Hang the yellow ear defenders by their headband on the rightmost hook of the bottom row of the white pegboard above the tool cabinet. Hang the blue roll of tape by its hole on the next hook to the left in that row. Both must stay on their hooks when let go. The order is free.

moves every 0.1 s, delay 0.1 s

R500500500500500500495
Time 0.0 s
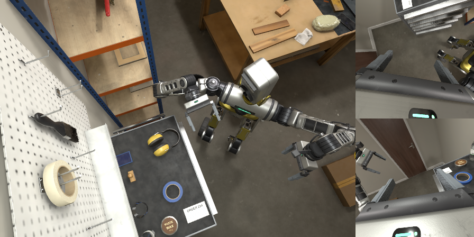C571 R534744322538523411409525467110e478792389 L619750278471593476505527596110e687745311

R498505495502501501500
R495512486504503501490
R492521476507505502500
R489529469510506503489
R487533465512508503500
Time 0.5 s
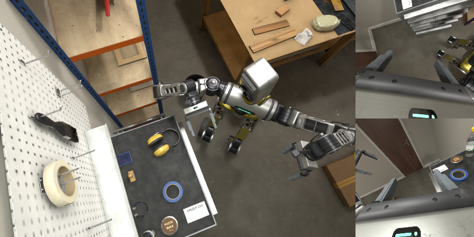C571 R532751314533531411407525474085e478792387 L619750278471592476505527596110e687745311

R486534462512508503490
R485535462512508504500
R485536462512509504490
R485535462512510504500
R486534462512510504491
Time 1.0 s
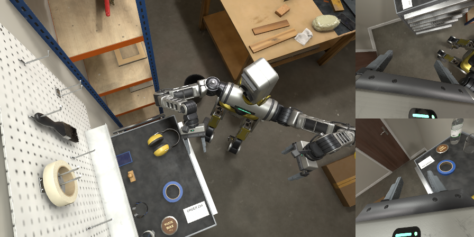C571 R523772292515555418403522497064e481793375 L619750278471592476505527596110e687745311

R486534463511509504500
R485534463511509504500
R485535463511510504500
R486535463511510504500
R486536464510510504500
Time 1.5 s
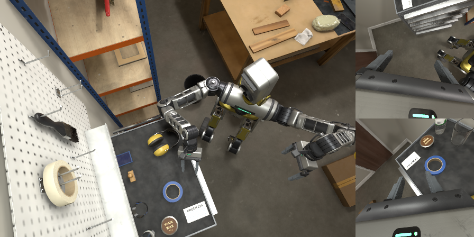C571 R515789274499570429402515516055e485794363 L619750278471592476505527596110e687745311

R486537466510509504500
R487539469509508504500
R488540472508508504500
R490538477506507503500
R492534482504505502500
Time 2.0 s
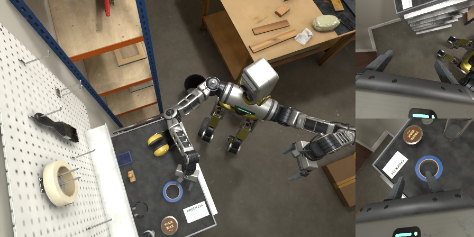C571 R508812256483582445406503534055e495796348 L619750277471592476505527596110e687745311

R494527487503503501500
R496520491502502501500
R499511495
hold
hold
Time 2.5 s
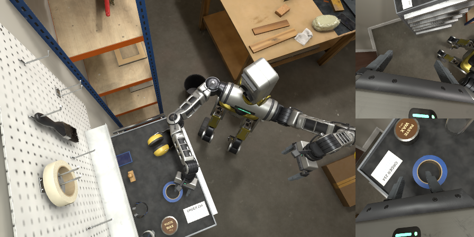C571 R506821251480583448407500537055e498799345 L619750278471592476505527596110e687745311

R499502499
R498510494
R496519489
R496525489
R498526492500501500500
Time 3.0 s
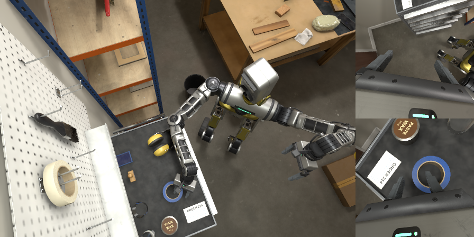C571 R504828248480583449407500537055e500802344 L619750277471592476505527596110e687745311

R499523496
R500517499
R500510500
hold
hold
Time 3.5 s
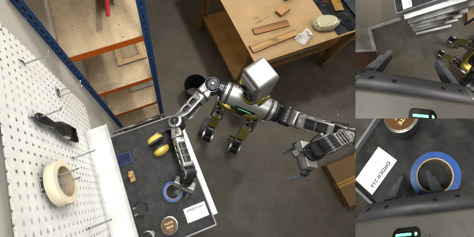C571 R504836247479583449407500538055e500805344 L619750278471592476505527596110e687745311

R500500500500500500460
R500500500500500500460
R500500500500500500461
hold
hold
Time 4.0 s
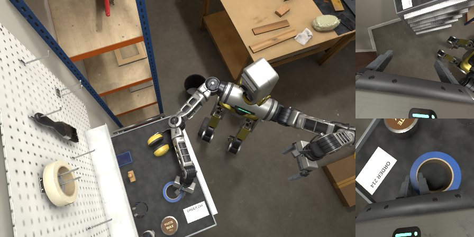C571 R504836247479583449407500538019e500806344 L619750278471592476505527596110e687745311

hold
R500498500 L500498500
R500492500e500492500 L500492500e500492500
R500484500e500483500 L500485500e501484500
R500477500e500478500 L500478501e500479500
R500473501e500476500 L500474500e497477500
R500473500e500476500 L500475500e497477500
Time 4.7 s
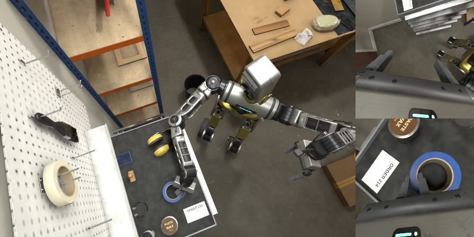C571 R504829247479583449407500538019e500797344 L619742278471592476505527596110e687736311

R500478500e500479500 L500479500e500479500
R500480500e500479500 L500479500e500479500
R500480500e500479500 L500480500e500479500
R500479500e500480500 L500480500e501480500
R500482501e500481501 L501482500e502481500
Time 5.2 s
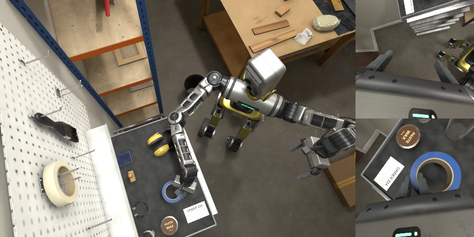C571 R504817247479583449407500538019e500787344 L619731277471593476505527596110e686727311

R501487500e499484501 L500487500e504484500
R500495500
hold
hold
hold
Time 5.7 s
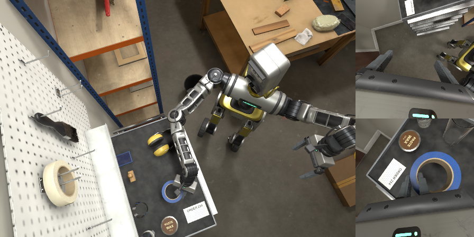C571 R504812247479583449407500538019e500781344 L619725277471593476505527596110e687720311

hold
R495491504499498504500
R490482508497496508500
R484473513496494511500
R481468516495493513500
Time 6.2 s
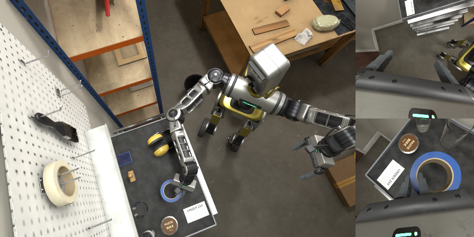C571 R501807249475580445406494534019e496779348 L619725277471593476505527596110e687720311

R478465517494493514500
R478463517494493515500
R478463517495492516500
R479462517495492516500
R478463517495494516500
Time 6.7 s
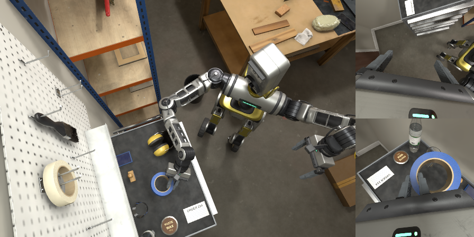C571 R490788259463565434407470522019e486773361 L619725277471592476505527596110e687720311

R478462518495495516500
R478462518496495517500
R478462518496496517500
R478462518496496517500
R478462518496496518500
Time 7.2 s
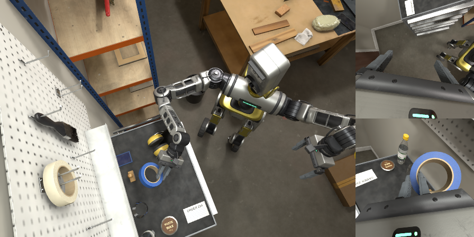C571 R478767269452546425419444517019e481768374 L619725277471593476505527596110e687720311

R478462519496497518500
R478462519496497517500
R478461519496498518500
R478462519497500518500
R478461517497500518500e498492517
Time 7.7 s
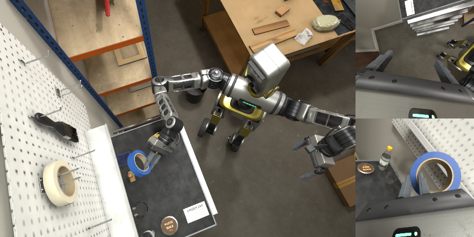C571 R466746279444523420441421518019e478766386 L619725278471592476505527596110e687720311

R478459516498500518500e499490515
R476456513498501518500
R475453510497501518500
R475452506497501517500
R476452503498502516500
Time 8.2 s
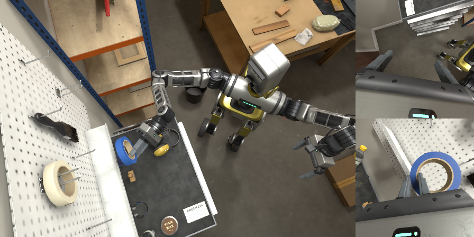C571 R453722286440501420471407521019e478761390 L619725277471592476505527596110e687720311

R480458499498502513500
R483465497498501510500 L501500500
R487474497499501508500
R491483498499501505500
R497491499
